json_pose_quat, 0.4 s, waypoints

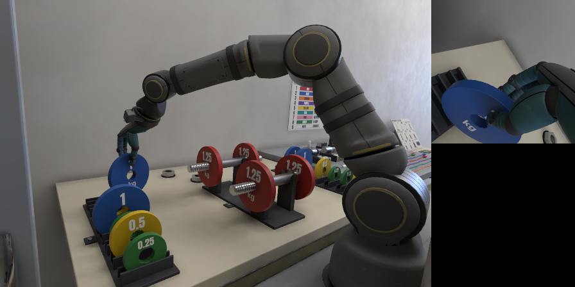R 543 258 134, -1 0 -100, 95 31 -1, 9, tips 13 30 104, 20 51 105, 6 51 105. Base. Camera -88 439 301, 80 -57 -18, -57 -82 4
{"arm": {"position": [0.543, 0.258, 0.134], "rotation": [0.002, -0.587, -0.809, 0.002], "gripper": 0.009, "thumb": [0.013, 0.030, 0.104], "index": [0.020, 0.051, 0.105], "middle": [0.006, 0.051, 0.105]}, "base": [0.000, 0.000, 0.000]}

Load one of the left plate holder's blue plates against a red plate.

{"arm": {"position": [0.535, 0.187, 0.137], "rotation": [0.003, -0.366, -0.931, -0.002], "gripper": 0.000, "thumb": [0.016, 0.055, 0.092], "index": [0.018, 0.039, 0.101], "middle": [0.005, 0.039, 0.099]}}
